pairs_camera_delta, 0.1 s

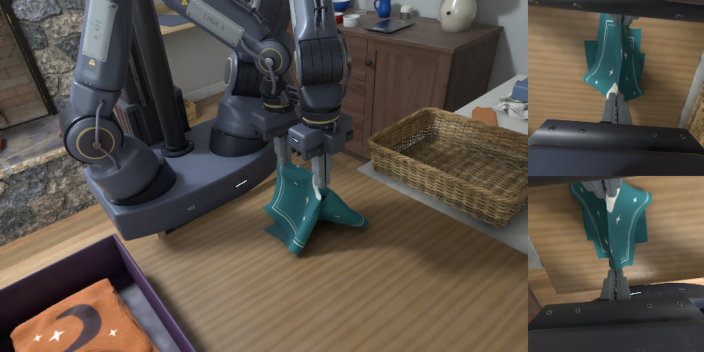R 43 -36 818, 10 82 56, -82 38 -42, 2. L 110 6 729, 10 83 55, 82 -38 42, 2. Base. Camera 558, -10 -83 -55

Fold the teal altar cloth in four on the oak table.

R: position x=-1 y=-10 z=-6 grip=-1 | L: position x=-1 y=-8 z=-5 grip=+1
